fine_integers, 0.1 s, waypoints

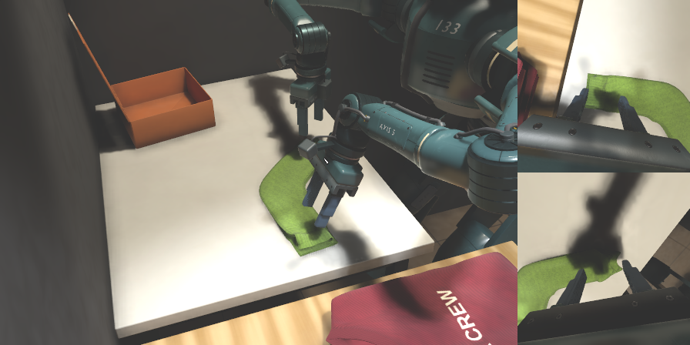R 308 -142 68, 0 0 -100, -75 -66 0, 65. L 412 153 65, 41 2 -91, 0 -100 -2, 54. Base. Camera 687 856 715, -19 -78 -59, -96 28 -6
30832,-14168,6756,28538,-13012,-2,6504,41249,15327,6522,-30541,-17,-6518,5413,0,0,0

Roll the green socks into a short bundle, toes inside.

32969,-14719,7849,28814,-12337,-135,6957,40110,12715,7104,-30518,304,-6365,5413,-57,1,1
